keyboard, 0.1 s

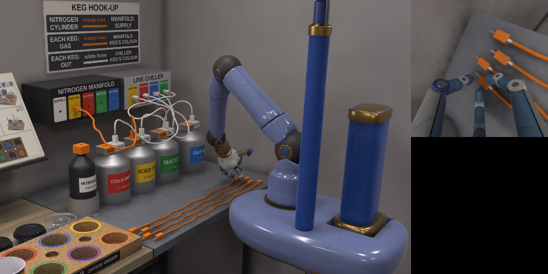R 147 669 1934, 38 76 53, -44 65 -62, 25, tips 0 -20 146, 18 10 147, -17 10 146. Base. Camera 702, 1 26 97, 100 -2 0

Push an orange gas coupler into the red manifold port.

> d1 f3
